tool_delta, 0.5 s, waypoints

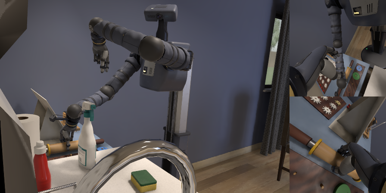R -386 501 1177, 9 99 -13, -60 16 78, 42, tips 16 18 124, 21 75 126, 4 75 125, -12 76 122, -27 88 110. L -198 81 1163, 1 100 0, 0 0 -100, 57, tips 15 -11 124, 24 -83 126, 6 -83 125, -9 -40 66, -21 -39 59. Base. Camera 535, 1 17 99, 100 -7 0

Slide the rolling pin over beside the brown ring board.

R499499497500500500485t501532490i498480495m500490497r500495499l500501500 L503499499500500500501t500500500i500500500m500499500r500500500l500500500 B500500500
